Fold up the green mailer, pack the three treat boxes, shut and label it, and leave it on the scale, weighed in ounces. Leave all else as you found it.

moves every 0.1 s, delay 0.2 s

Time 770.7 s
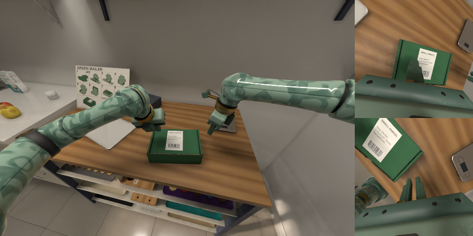C539 R538597335486598511557499582010e598533278 L482595340521589540598479495000e405571300 E511539

B521445500
B519451501
B516459501
B511470500
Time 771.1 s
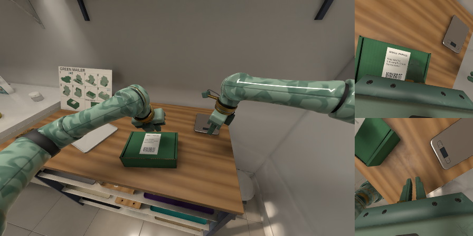C539 R538597335486598511557499582010e597533278 L482595340521589540598479495000e404571300 E510539

B507481500
hold
hold
R497499501500502500503 L495500499
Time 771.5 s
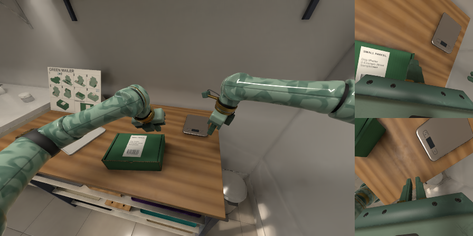C539 R538597335486598511557499582010e597533278 L482595340521589540598480495000e404571300 E510539

R493502511500512504500 L479501497502500500500
R487504522500523508494 L461503494503500500500
R482505526500528509500 L450505492503499500500
R481504527500529509500 L448505493503499499500
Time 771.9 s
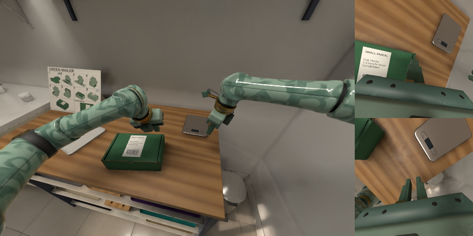C539 R538597336486598512560499580013e596533279 L480595340521589540598479495000e401571298 E511539

R483504528500529509500 L450505493503499499500
R484505528500529509495 L451504493503500500500
R484506527501529509500 L450504493504500500500
R484507527501529509500 L450505493504499500500
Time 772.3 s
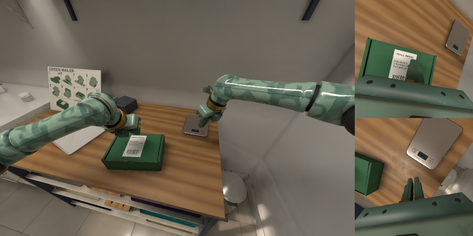C539 R530599349479596520589510545005e589536283 L457598337522587545598479495000e381568282 E511539

R484512528501526508500 L451506492503499500500
R485519528500522507500e469513508 L453507493503499500500
R487524525500517506500 L458509494503499500500
R489524521501513504500 L465511495
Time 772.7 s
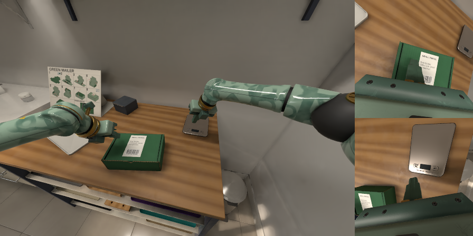C539 R523603361477593530597522506000e579539287 L435600335521584550598479494000e367552262 E511539

R492519514501508502500 L476509496501500500500
R495511509501505502500 L486506497
R498506505501503501500 L493503498501500500500
R499503502 L497501499
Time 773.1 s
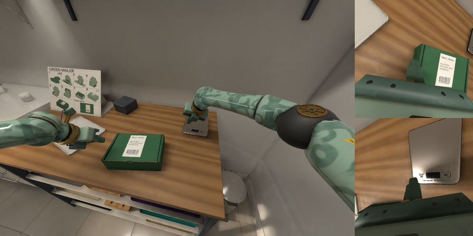C539 R518613370478591535595528487000e566547289 L420605333521582553598479494000e365537251 E511539

R500501501501501500500 L499500499
hold
L500500499
R500499500
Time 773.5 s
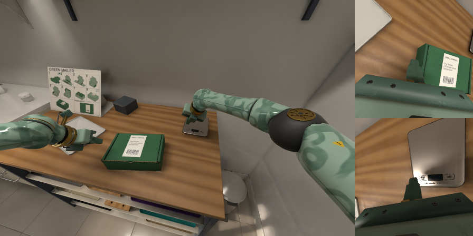C539 R518614372478591536594529485000e564549290 L418606332521582553598479494000e364535250 E511539

hold
R500502500
R503514501
R504526501
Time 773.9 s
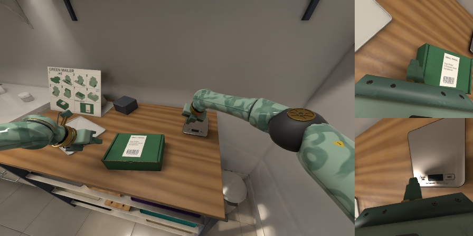C539 R518614372478590537594529485000e564549290 L418606332521582553598479494000e364535250 E511539

R503527501
R501520500
R500510499
R501501499
